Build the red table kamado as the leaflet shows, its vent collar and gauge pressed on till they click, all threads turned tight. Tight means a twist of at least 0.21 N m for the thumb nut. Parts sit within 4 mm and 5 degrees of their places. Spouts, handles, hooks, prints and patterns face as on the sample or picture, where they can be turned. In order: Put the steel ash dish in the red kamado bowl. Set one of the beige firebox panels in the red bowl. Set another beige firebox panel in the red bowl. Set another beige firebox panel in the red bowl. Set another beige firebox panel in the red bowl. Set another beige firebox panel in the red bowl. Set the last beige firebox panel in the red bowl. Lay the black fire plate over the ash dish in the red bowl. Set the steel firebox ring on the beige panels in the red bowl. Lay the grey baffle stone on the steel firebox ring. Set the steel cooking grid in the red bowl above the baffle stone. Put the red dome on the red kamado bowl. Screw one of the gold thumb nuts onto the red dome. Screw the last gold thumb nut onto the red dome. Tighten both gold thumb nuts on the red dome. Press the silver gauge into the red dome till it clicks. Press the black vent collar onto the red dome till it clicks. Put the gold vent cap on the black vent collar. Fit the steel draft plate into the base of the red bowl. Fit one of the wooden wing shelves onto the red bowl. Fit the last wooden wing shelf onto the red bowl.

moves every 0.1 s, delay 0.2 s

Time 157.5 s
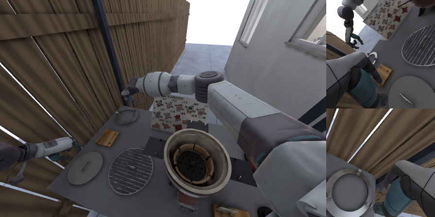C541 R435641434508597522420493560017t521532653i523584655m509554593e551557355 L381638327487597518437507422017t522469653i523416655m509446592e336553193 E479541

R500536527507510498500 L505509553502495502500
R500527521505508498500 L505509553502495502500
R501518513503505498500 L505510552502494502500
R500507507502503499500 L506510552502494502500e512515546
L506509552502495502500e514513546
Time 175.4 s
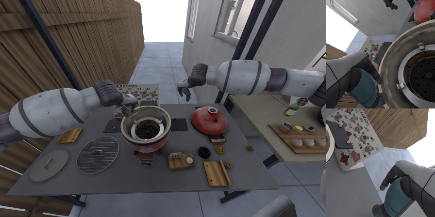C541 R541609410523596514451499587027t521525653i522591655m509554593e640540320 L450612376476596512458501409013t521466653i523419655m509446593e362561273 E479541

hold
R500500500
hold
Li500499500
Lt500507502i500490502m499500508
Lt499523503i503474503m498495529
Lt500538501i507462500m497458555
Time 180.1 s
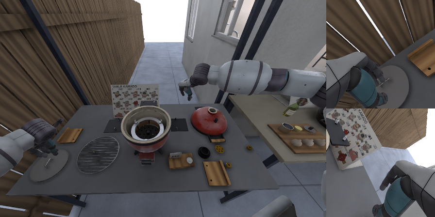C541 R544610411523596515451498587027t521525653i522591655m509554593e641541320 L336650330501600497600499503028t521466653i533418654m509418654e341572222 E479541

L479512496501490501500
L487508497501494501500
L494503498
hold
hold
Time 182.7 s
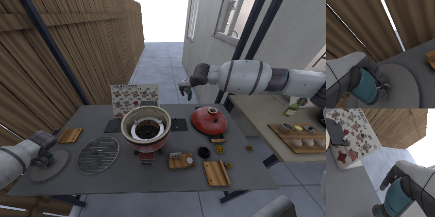C541 R544610412523596515451498587027t521525653i522591655m509554593e641541320 L322672328500600500597500523009t522456653i533426654m509427654e345580225 E479541

Lt500495500i500505500m500505500
Li500505500m500500499
Lt500496499i500501500m500502499
Lt501490496i499503498m500505497
Lt501484493i498506497m499509496
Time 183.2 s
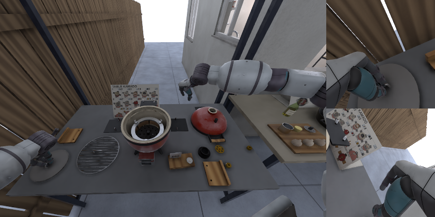C541 R544610412523596515451498587027t521525653i522591655m509554593e641541320 L322672328500600500597500523000t522450654i534433655m509432655e345580225 E479541

Lt502483493i498507497m499509496
Lm499509496
Lt502486495i499507497
hold
hold
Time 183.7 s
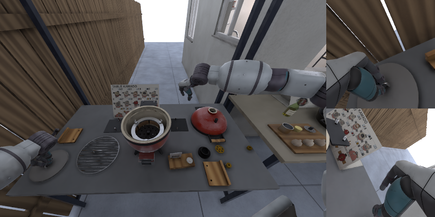C541 R544610411523596515451498587027t521525653i522591655m509554593e641541319 L322672328500600500597500523000t522446652i533434654m509434654e345580224 E479541

hold
hold
L500496500
hold
hold
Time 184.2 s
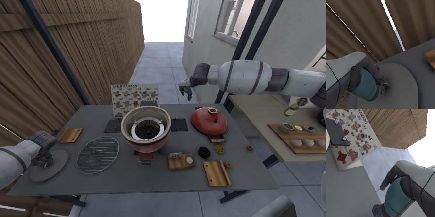C541 R544610411523596515451498587027t521525653i522591655m509554593e641541319 L322672328500600500597500523000t522447652i533434654m509434654e345580224 E479541

hold
L501490500
L502480500
L509470502500503500500
L518463504499506500500e494485496
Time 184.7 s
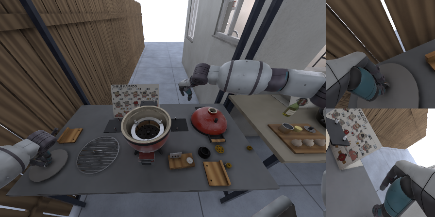C541 R544610411523596515451498587027t521525653i522591655m509554593e641541319 L322669328500600500597500523000t522447652i533434654m509434654e345579224 E479541

L529461507499509500500e494485498
L537463509500511500500e496488499
L541466510500512499500e497490501
L541464512500512499500e498490504
L541466511499512499500e499492506
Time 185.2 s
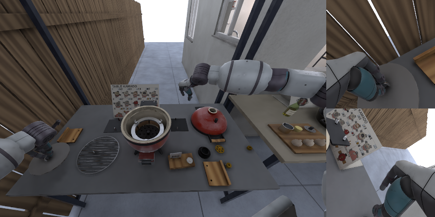C541 R544610411523596515451498587027t521525653i522591655m509554593e641541319 L336651331499600500600501509000t522446652i533434654m509434654e342573222 E479541

L541465511500512500500e499492508
L541465511500513500500e500492509
L541465511499513499500e500492511
L540464511499512499500e501491513
L540467510500512499500e502493515
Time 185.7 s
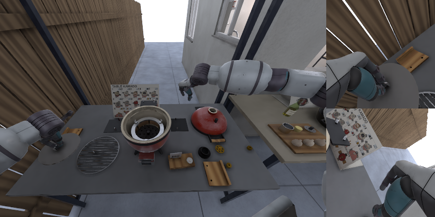C541 R544610411523596515451498587027t521525653i522591655m509554593e641541319 L358633336499600500599501485000t522446652i533434654m509434654e341569225 E479541

L540465511500512500500e502492516
L541465511500512500500e503492519
L541465511500512500500e504492521
L541465511500513499500e505492522
L540465511499512499500e505491523
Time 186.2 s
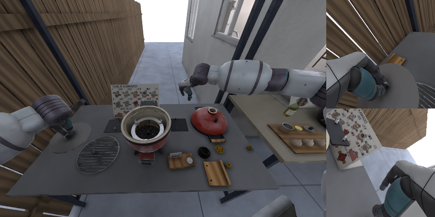C541 R544610411523596515451498587027t521525653i522591655m509554593e641541319 L380615342499600501593501463000t522446652i533434654m509434654e342565233 E479541

L540464511500512499500e507489525
L541465510500512500500e507489526
L541466510500513500500e509489527
L542467511499513499500e510489528
L542467512500513499500e512488529
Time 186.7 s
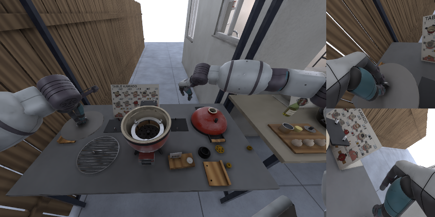C541 R544609411523596514451498587027t521525653i522591655m509554593e641540319 L403597347499600501582501443000t522446652i533434654m509434654e346559246 E479541

L544473511500513500500e512481529
L547479512500514500500e513475529
L550487513500515500500e515483529
L551498513500516499500e518496529
L550508513500515499500e518505527
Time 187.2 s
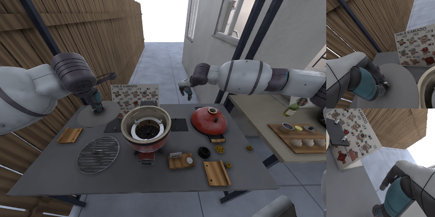C541 R544610412523596515451498587027t521525653i522591655m509554593e641541320 L427583353499600500564501424000t522446652i533434654m509434654e353551262 E479541

L547515512500514499500e519509525
L545522511501514499500e519513522
L543528511501514500500e518516520
L541531510500513500500e519517519
L540531510500512499500e519518517
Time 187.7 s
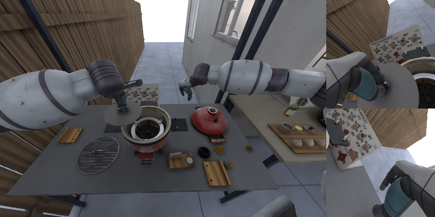C541 R544610411523596514451498587027t521525653i522591655m509554593e641541319 L453591359500600500541500409000t522446652i533434654m509434654e363553277 E479541

L540531510501512499500
L538533510501512499500e521528513
L529534507501509499500e517528508
L518535504501505499500t501487495m499508496e510523502
L507528501e504517498
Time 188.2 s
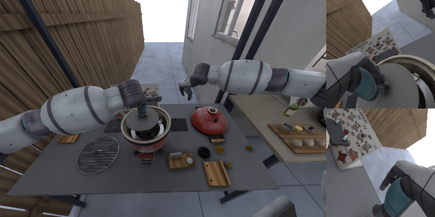C541 R544610411523596515451498587027t521525653i522591655m509554593e641541319 L475609364500600500519500402000t522446652i533434654m509434654e375564286 E479541

L501519500e501511497
L498509499500500500500
hold
hold
hold
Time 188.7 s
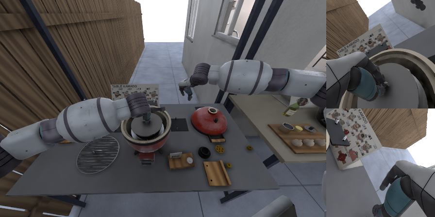C541 R544609411523596515451498587027t521525653i522591655m509554593e641541319 L478621365500600500517500401000t522446652i533434654m509435654e378572286 E479541

hold
L500498500
L500499500
hold
L500499500
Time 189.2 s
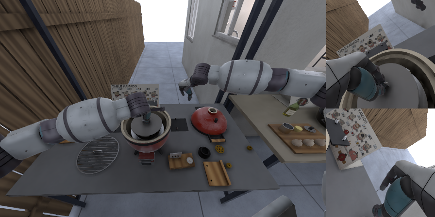C541 R544609411523596515451498587027t521525653i522591655m509554593e641541319 L477621365500600500517500401000t522446652i533434654m509435654e378572286 E479541

hold
hold
L500499499
L500500499500501500500
L501502498500503500500
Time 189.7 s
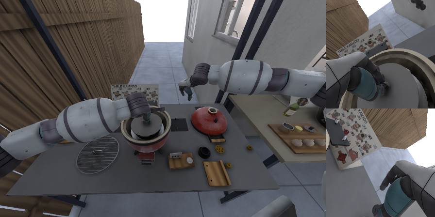C541 R544609411523596515451498587027t521525653i522591655m509554593e641541319 L477621365500600500517500401000t522446652i533434654m509435654e378572286 E479541

L501503497500503500500
L500503497500503500500
L500503498
L500503499501502499500
L500504499
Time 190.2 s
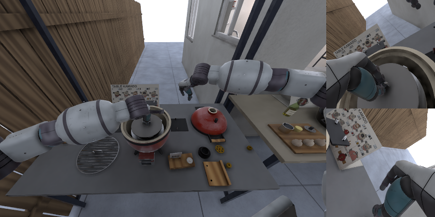C541 R544609411523596515451498587027t521525653i522591655m509554593e641541319 L478623364500600500512500401000t522446652i533434654m509435654e377573285 E479541

L500504499500500500500
L500504499
L500503500
L500503500
L500503500
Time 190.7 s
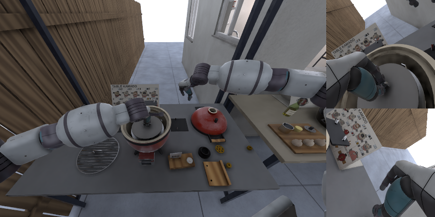C541 R544609411523596515451498587027t521525653i522591655m509554593e641541319 L478626364500600500511500401000t522446652i533434654m509435654e376575284 E479541

L500504499m499509495
L500503499
hold
L500501500
Lt501487495m500506497
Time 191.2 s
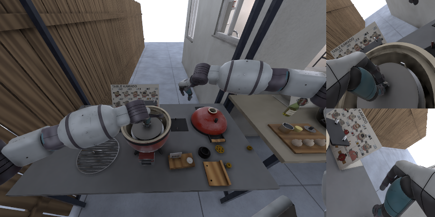C541 R544609411523596515451498587027t521525653i522591655m509554593e641541319 L478628364500600501511501401000t522446652i533434653m509435653e377576283 E479541

hold
L500498500t502485494
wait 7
Lt501487494i499505498m499505497
L500501500t500494497i500502499m499502499
Lt499501500i501499500m500499500
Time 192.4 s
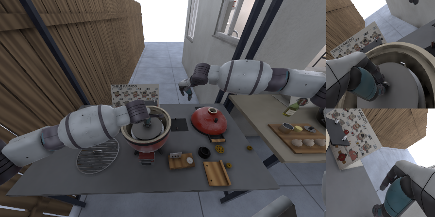C541 R544609411523596515451498587027t521525653i522591655m509554593e641541319 L478628364500600500511500401000t522446652i533434653m509435653e377576283 E479541

L500501499t499504501i501497501m500496501
Lt499509501i501493501m500493501
Lt499513501i500489501m500490501
Lt499518501i500484501m500489501
Lt500516501i499485501
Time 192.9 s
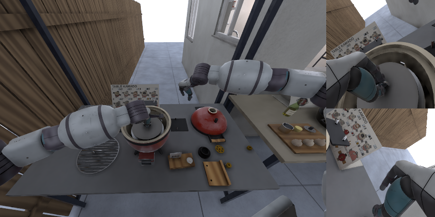C541 R544609411523596515451498587027t521525653i522591655m509554593e641541319 L478629364500600501511501401000t521449652i534432654m509431654e377576283 E479541

L500502500t500513501i499489500m500495500
Lt501507501i499495500
Lt501500501i499500500m500499500
Lt501497500i500504500
Lt500496500i501505500m500501500
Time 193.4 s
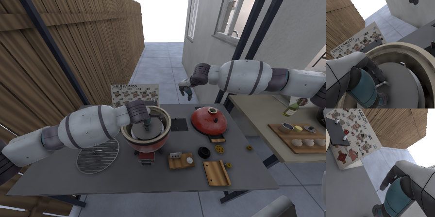C541 R544609411523596515451498587027t521525653i522591655m509554593e641541320 L478628364500600501511501401030t521467653i533413655m509420655e377576284 E479541

Li501505500
Li500501500
Lt501491498i499503499m500504499
Lt502484496i499506498m500507497
Lt502482495i499508498m500508497
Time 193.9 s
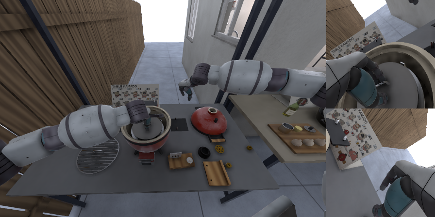C541 R544609411523596515451498587027t521525653i522591655m509554593e641541320 L478628364500600500511500401025t521465653i534419655m509421655e377576284 E479541

Lt501489497i500505499m500504498
Lt499512503i501497502m500494502
Li501494503m500492503
L500500500i501493502
Li501494502
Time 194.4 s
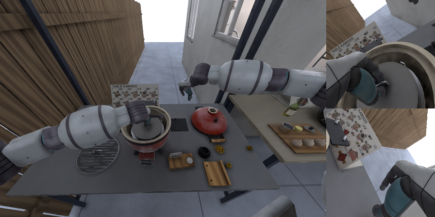C541 R544609411523596515451498587027t521525653i522591655m509554593e641541319 L478629364500600500511500401004t523451650i533426653m509427652e377576283 E479541

Lt499503501
hold
L500497500
L500489500i501498500
L497478500t500503500i500497499m500497500
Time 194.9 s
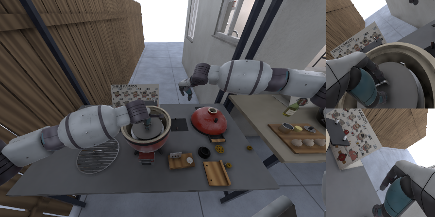C541 R544609411523596515451498587027t521525653i522591655m509554593e641541320 L478628364500600501511501401023t521464653i534420656m509421654e377576284 E479541

L494469499t500502500i499499499e494482501
L482469496i499500499e485480493
L466475492500499500500e475483480
L454483489e469487470
L450488488499499500500e468489465
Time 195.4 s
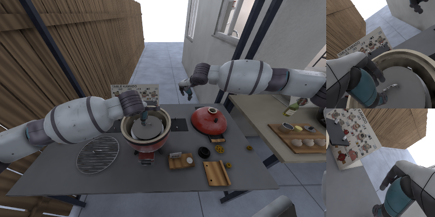C541 R544609411523596515451498587027t521525653i522591655m509554593e641541319 L472615363500600501511501401028t521466654i533418655m509418655e373570283 E479541

L449493488499499500500e469491462
L450495489e471491460
L450498489500499500500e473492459
L450499489500498500500e475492459
L450502488e478493458
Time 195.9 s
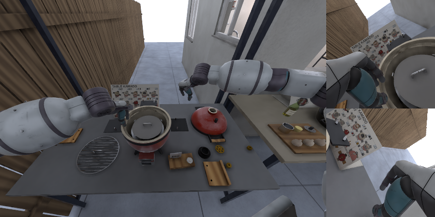C541 R544609411523596515451498587027t521525653i522591655m509554593e641541319 L445610357500600501513501401028t521466654i533418654m509418655e356564264 E479541

L450505489e481494458
L451512489499499500500e484497459
L453520489499498500500e486500461
L458526490500498500500e490503465
L463534491e493506470
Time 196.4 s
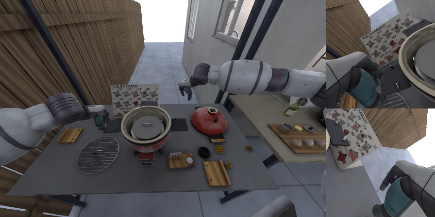C541 R544610411523596515451498587027t521525653i522591655m509554593e641541320 L418614351500600500515500401028t521466654i533418654m509418655e344561241 E479541

L469540493500499500500e496509476
L474545494500498500500e498512482
L479547495e500514487
L482548495500499501500e501515490
L483545496e502514492
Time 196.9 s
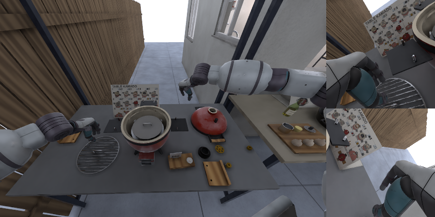C541 R544609411523596515451498587027t521525653i522591655m509554593e641541319 L400634347500600500518500402028t521466654i533418654m509418655e341564226 E479541

L485542496501499500500e503513493
L488533497
L492523498500499500500
L496513499
hold
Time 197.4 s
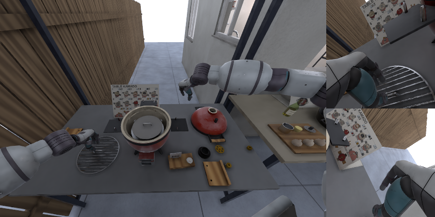C541 R544609411523596515451498587027t521525653i522591655m509554593e641541319 L392656346500600500519500402028t521466654i533418654m509418655e341572222 E479541

hold
hold
L501499500
L503493500
L505483501500501500500
L509470503
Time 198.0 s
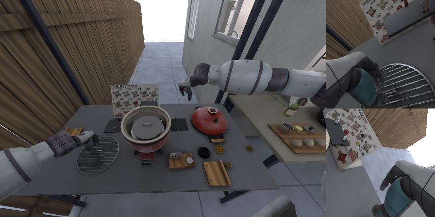C541 R544609411523596515451498587027t521525653i522591655m509554593e641541319 L392658346500600500520500402028t521466654i533418654m509418655e342573222 E479541

L513460504500502500500e497485505
L516453504500503500500e496482507
L516450504e497483508
L518450505500502500500e498485510
L520450506500503500500e500484514
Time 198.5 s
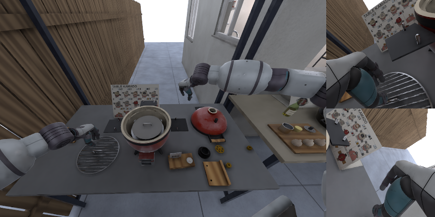C541 R544609411523596515451498587027t521525653i522591655m509554593e641541319 L397641347500600500517500401028t521466654i533418654m509418655e340567224 E479541

L526454506499503500500e502486519
L531457508499503500500e504488525
L538465510500503500500e507492531
L543472512500503500500e510496536
L548479513e514499541
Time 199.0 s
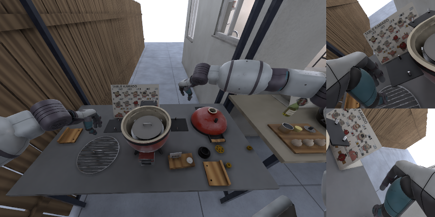C541 R544609412523596515451498587027t521525653i522591655m509554593e641541320 L410615350500600500512500401028t521466654i533418654m509418655e341559232 E479541

L551488512500502500500e517501544
L552495512500503500500e520504544
L552499513500503500500e523506544
L552500514500502500500e526506544
L552504513500502500500e528507542
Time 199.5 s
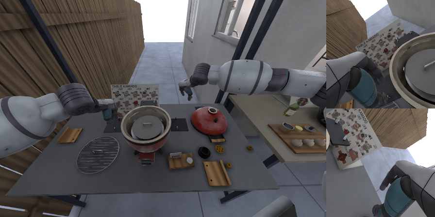C541 R544609411523596514451499587027t521525653i522591655m509554593e641541319 L436605355500600500507500400028t521466654i533418654m509418655e349559254 E479541

L552506513500503500500e529508540
L551509512500503500500e531509538
L546514510500502500500e529512532
L539517510501502499500e526512525
L527520506
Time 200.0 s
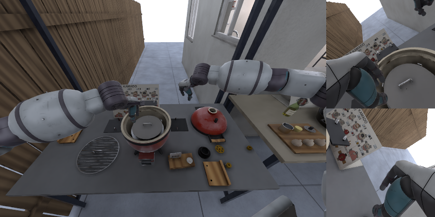C541 R544610411523596514451498587027t521525653i522591655m509554593e641541319 L464608362499600500503500400028t521466654i533418654m509418655e365563276 E479541

L515521503
L506521501
L502521500
L500520500
L499517500e500506498
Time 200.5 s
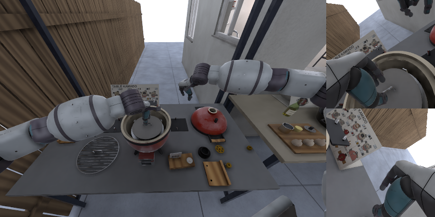C541 R544609411523596515451498587027t521525653i522591655m509554593e641541319 L478618365500600500501500400028t521466654i533418654m509418655e374570284 E479541

L500510500
hold
hold
hold
hold
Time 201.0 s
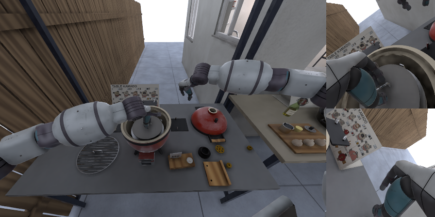C541 R544609411523596515451498587027t521525653i522591655m509554593e641541319 L478625365500600500501500400028t521466654i533418654m509418655e375573283 E479541

L499500498
L499500496
L499500494
L499500494
L499499495
